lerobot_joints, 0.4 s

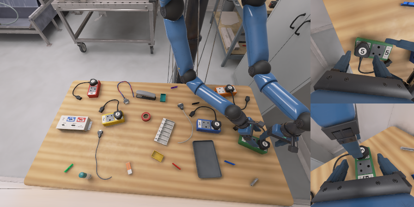R joints -24 25 73 27 -50 147, 658 131 944, 52 62 -59, 76 -65 0, 88. L joints -2 46 55 2 -99 142, 690 185 950, 3 -3 -100, -65 -76 0, 66. Torso joints 716. Base. Camera 786 -441 1701, -52 9 -85, 21 98 -3
{"right_j1.pos": -24.4, "right_j2.pos": 24.9, "right_j3.pos": 73.4, "right_j4.pos": 26.5, "right_j5.pos": -50.3, "right_j6.pos": 147.1, "right_grip.pos": 93, "left_j1.pos": -2.3, "left_j2.pos": 45.7, "left_j3.pos": 54.6, "left_j4.pos": 1.5, "left_j5.pos": -98.6, "left_j6.pos": 141.9, "left_grip.pos": 70, "t1.pos": 715.6, "forward.pos": 0.0, "left.pos": 0.0, "turn_left.pos": 0.0}

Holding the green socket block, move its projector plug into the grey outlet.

{"right_j1.pos": -26.4, "right_j2.pos": 33.4, "right_j3.pos": 51.4, "right_j4.pos": 31.4, "right_j5.pos": -37.3, "right_j6.pos": 140.2, "right_grip.pos": 93, "left_j1.pos": -2.7, "left_j2.pos": 46.8, "left_j3.pos": 45.7, "left_j4.pos": 1.5, "left_j5.pos": -90.7, "left_j6.pos": 142.0, "left_grip.pos": 70, "t1.pos": 715.6, "forward.pos": 0.0, "left.pos": 0.0, "turn_left.pos": 0.0}
